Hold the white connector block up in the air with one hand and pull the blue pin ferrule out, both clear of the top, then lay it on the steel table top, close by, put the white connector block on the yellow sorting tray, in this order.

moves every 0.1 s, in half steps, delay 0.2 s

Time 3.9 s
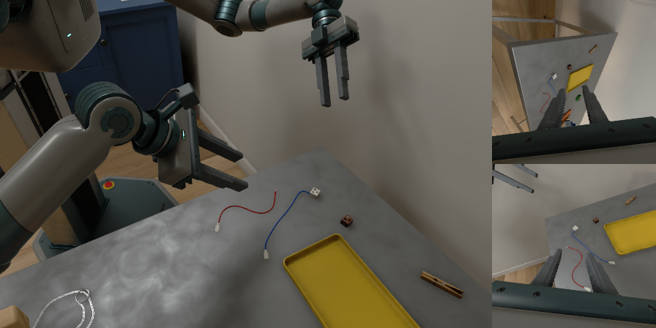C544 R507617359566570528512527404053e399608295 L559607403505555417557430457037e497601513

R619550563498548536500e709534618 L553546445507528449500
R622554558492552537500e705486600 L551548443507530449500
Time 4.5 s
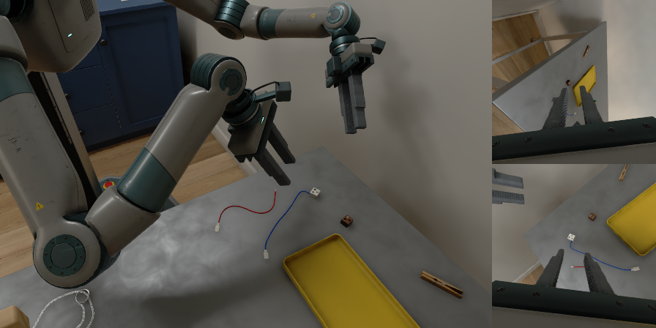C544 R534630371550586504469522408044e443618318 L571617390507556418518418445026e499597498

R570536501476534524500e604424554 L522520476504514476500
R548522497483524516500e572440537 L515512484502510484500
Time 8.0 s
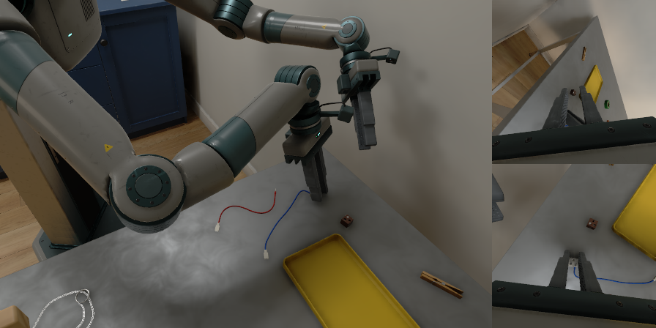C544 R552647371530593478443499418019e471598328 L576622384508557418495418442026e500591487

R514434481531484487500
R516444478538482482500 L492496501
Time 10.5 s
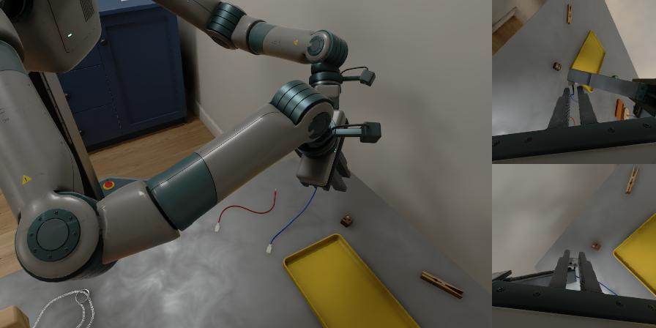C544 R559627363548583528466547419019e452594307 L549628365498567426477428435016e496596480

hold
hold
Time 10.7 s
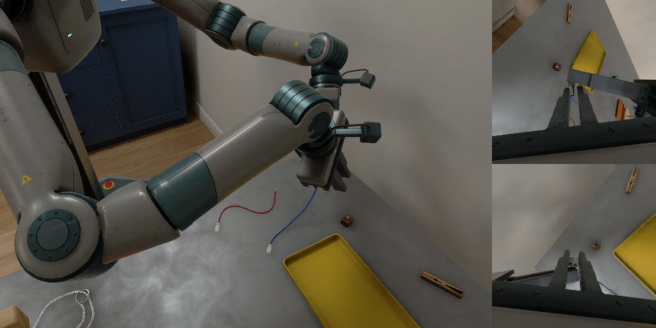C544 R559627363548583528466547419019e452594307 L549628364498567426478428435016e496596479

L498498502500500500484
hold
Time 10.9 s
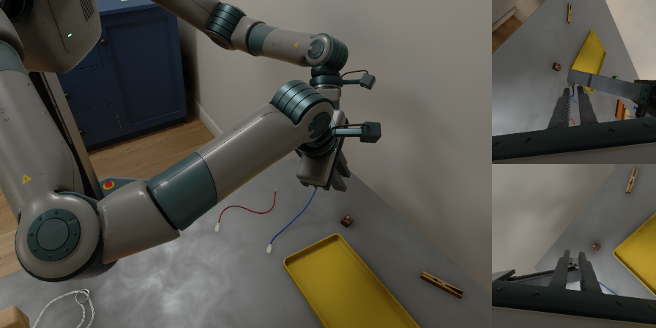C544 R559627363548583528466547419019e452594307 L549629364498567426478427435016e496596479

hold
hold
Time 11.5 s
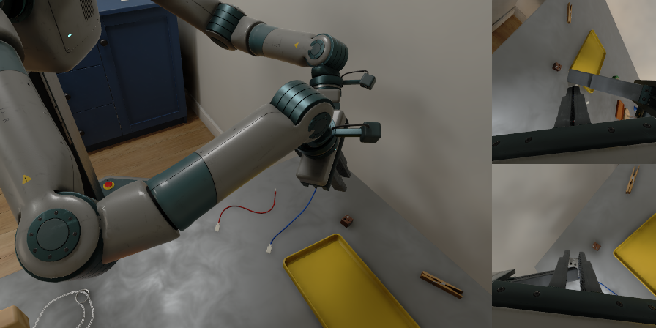C544 R559627363548583528466547419019e452594307 L550629364498567426478428435003e496596479

L477496510
L471496513
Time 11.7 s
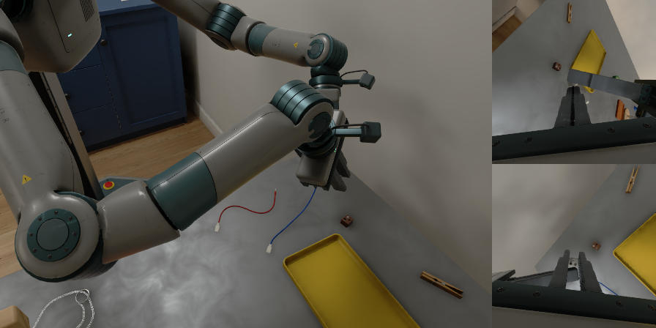C544 R558627363548583528466547419019e452594307 L549629364498567426478428435003e496596479

L469496513
L471496513
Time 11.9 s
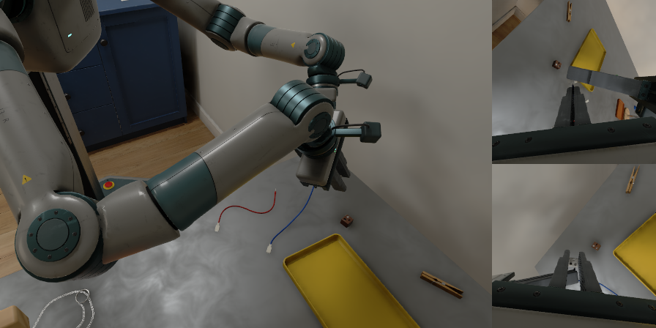C544 R558627363548583528466547419019e452594307 L547629365498567426478428435003e496597480

R498498502 L477496510
L485496508
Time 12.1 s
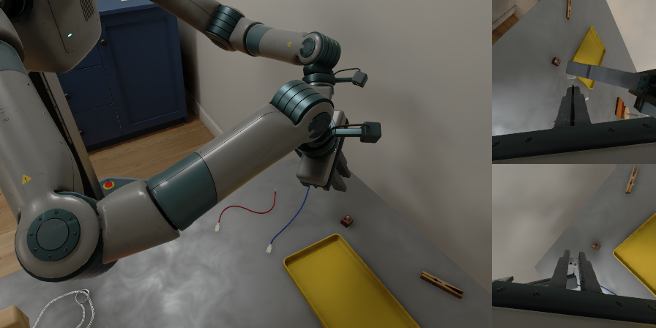C544 R559627363548583528466547419019e452594307 L545628366498567426478428435003e496598482

hold
hold
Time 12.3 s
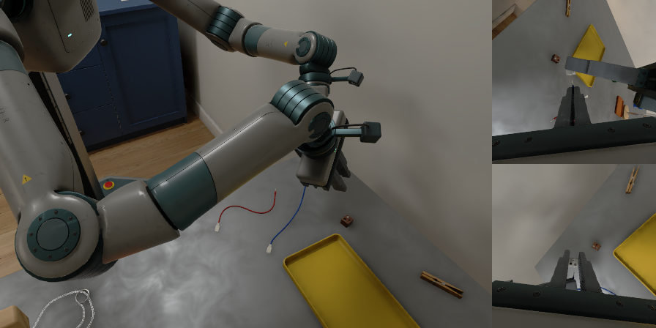C544 R559627363548583528466547419019e452594307 L544628366498567426478428435003e496600484

hold
R497500486494504503500 L498504504506496501500
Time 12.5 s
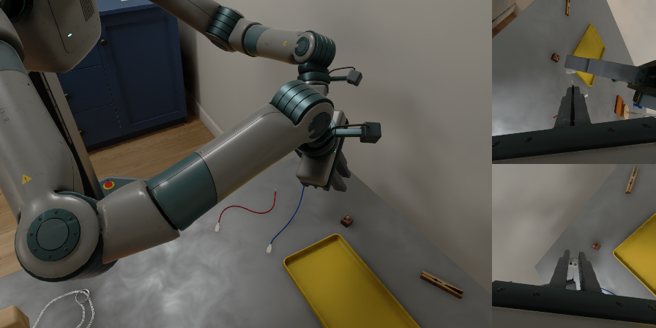C544 R559627363548583528466547419019e452594307 L543628366498567426478428435003e496600484

R493502469486510505500 L499512506515490505500
R488506441479518510500 L497522508525482508500
R484508421471526515500 L497530510533476511500
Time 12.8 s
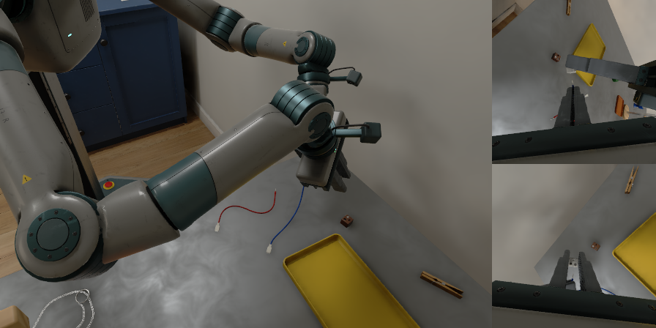C544 R558627362548583527466546418019e452594307 L543629367498568427479428434003e496600484

R483510407466530517500 L497536514537472510500
R482510401464532520500 L496538517541468512500e503466447
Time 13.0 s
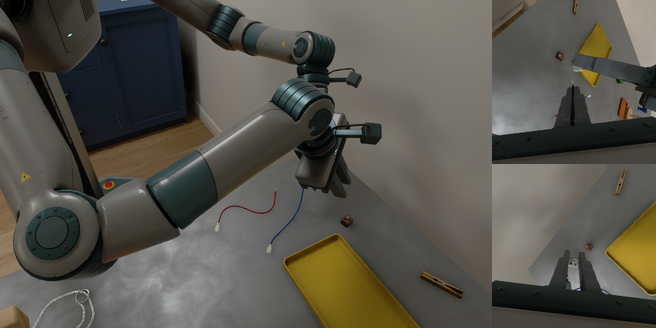C544 R558628357547586520461541418019e453593307 L543631367500573431483432428003e496599483

R482510399462532520500 L496536517541468512500
R480512397462534520500 L496538519543468512500
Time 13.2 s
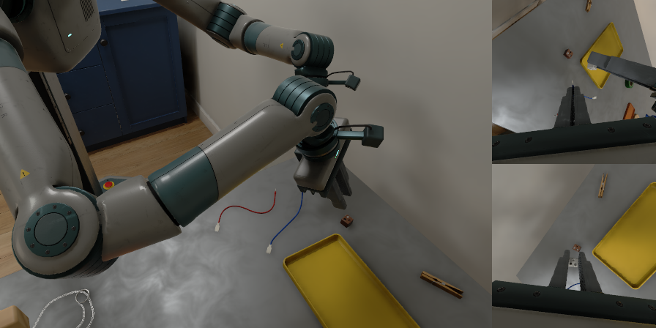C544 R556629350544589509452532418019e453591307 L543634368502579439491439421003e497596481

R480522399462532518500 L496540517543470512500
R481534407466530517500 L496544517539470512500
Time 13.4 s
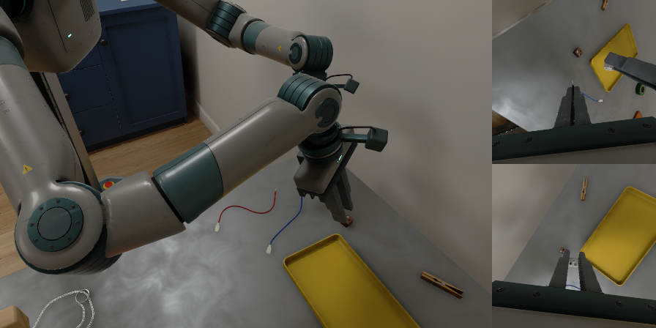C544 R555630342539592497444521420019e455589307 L543637369504585448500448415003e497594478

R485544431473522513500 L495550515531478509500
R490548457483516508500 L495552511519486504513
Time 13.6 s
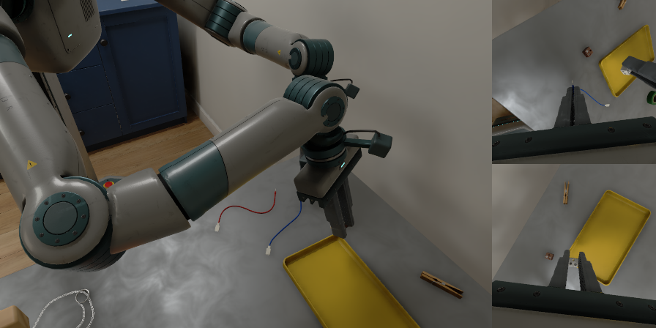C544 R554632335534593485437511423019e456588307 L543640370505591458508458410003e497591473

R492538481490508505500 L497542508
R495522492 L497524506504496500500
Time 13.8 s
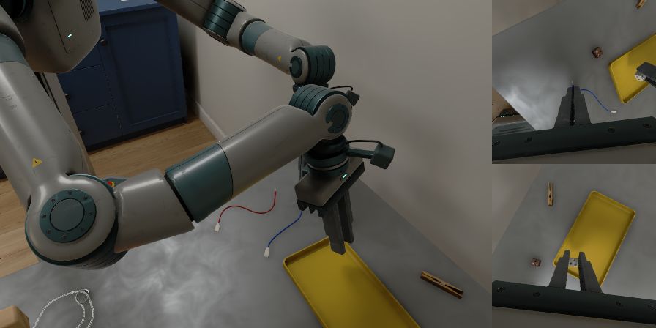C544 R553636329529593477432503427019e457588308 L542644371505594467515466407003e496588467

L496508502
L496498500500500500505
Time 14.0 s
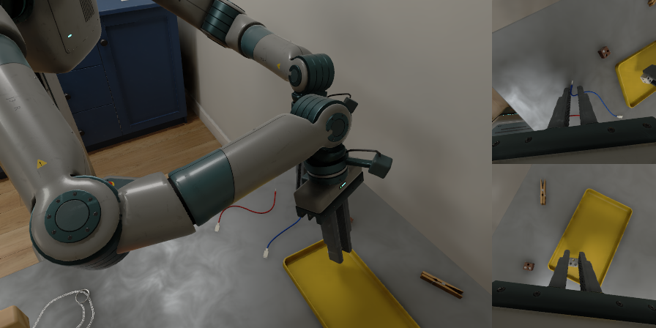C544 R552639327528592474430500428019e458589309 L543648371505595469517468407016e495589466

L496480500500500500500
L496460502500500500506
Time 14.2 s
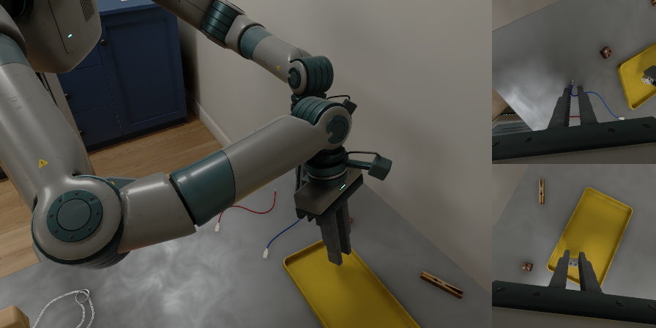C544 R552640327527592473430500429019e458589309 L542648371505595469517469407021e494589465

L493432513
L490412523500500500505
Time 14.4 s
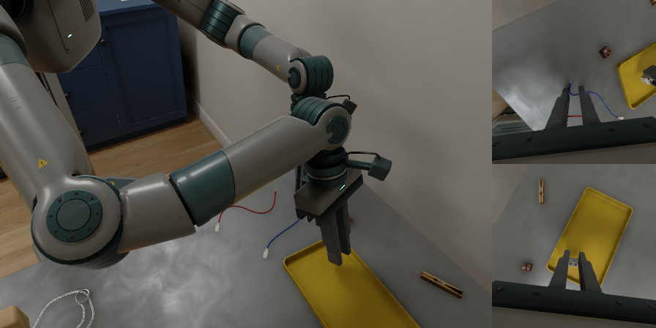C544 R552640327527592473430500428019e458589309 L542647371505595469517469406027e494589465

L486402538e522476536
L482406544
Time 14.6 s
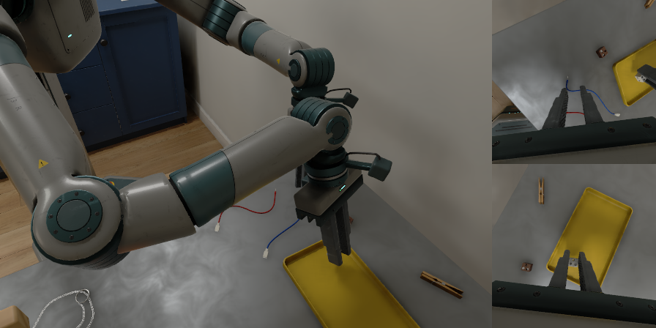C544 R552640327527593473430500428019e458589309 L542643372505595469517469407032e495587466

L482422542
L485440536
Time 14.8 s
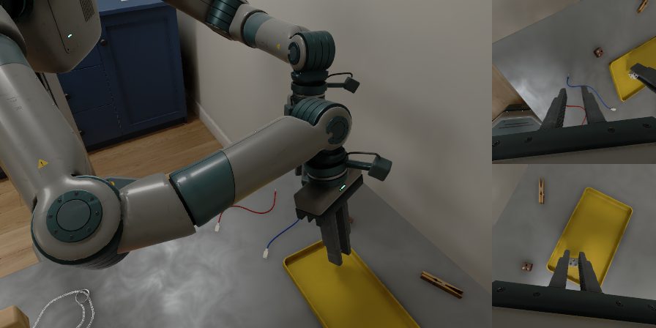C544 R552640327527593473430500428019e458589309 L541635374506595469517469407032e497585469

L490462523
L493478513500500500503
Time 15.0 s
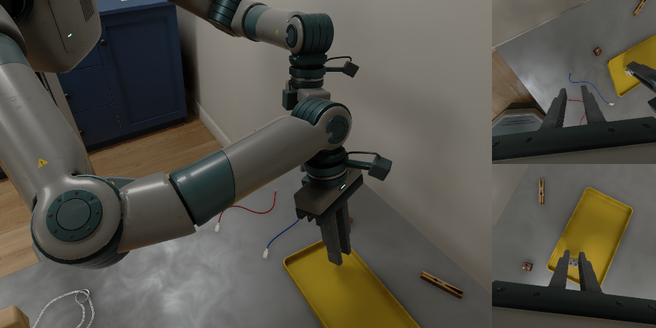C544 R552640327527592473430500428019e458589309 L540629378506595469517469407032e499584472

hold
hold
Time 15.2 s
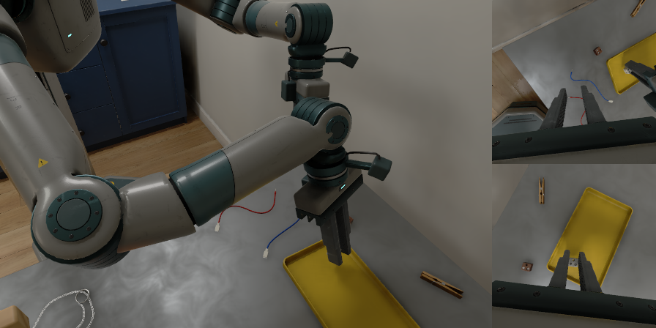C544 R552640327527592473430500428019e458589309 L539626379506595469517469407032e500583475

hold
hold
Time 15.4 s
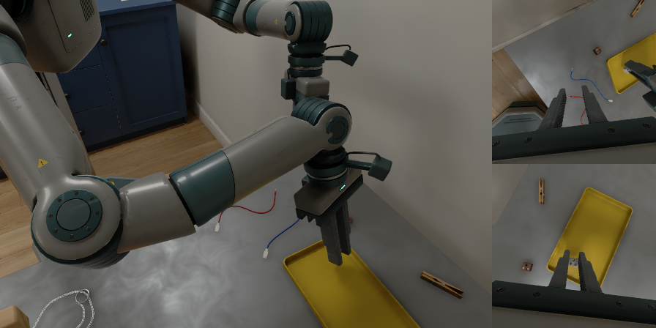C544 R552640327527592473430500428019e458589309 L539626379506595469517469407035e500583475

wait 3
R498512500
R498528500
R498540500498500498500
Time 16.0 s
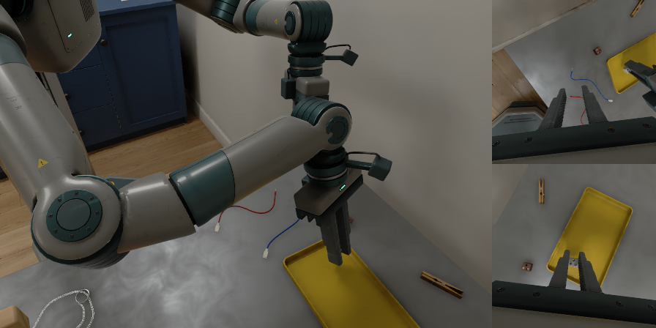C544 R552640327527592473430500428019e458589309 L539626379506595469517469407035e500583475

R498540500498500498517
R496528500
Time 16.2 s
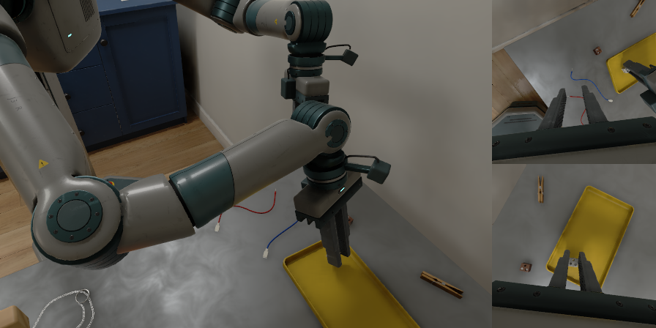C544 R552642327527593473430500428019e458590309 L539626379506595469517469407035e500583475

R498514500
hold
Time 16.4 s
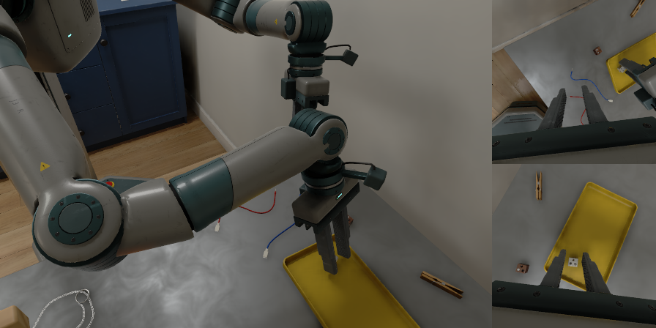C544 R552646327527592473430500428036e457591310 L539626379506595469517469407035e500583475

R498496500500500500506
R498474502
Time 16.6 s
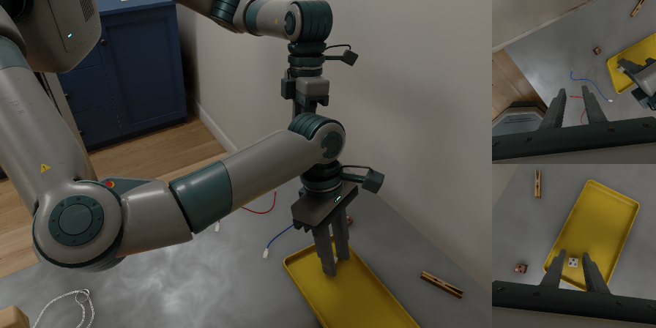C544 R552647327528592473430500428036e457592310 L539626379506595469517469407035e500583475

R498446502500500500506
R498410502
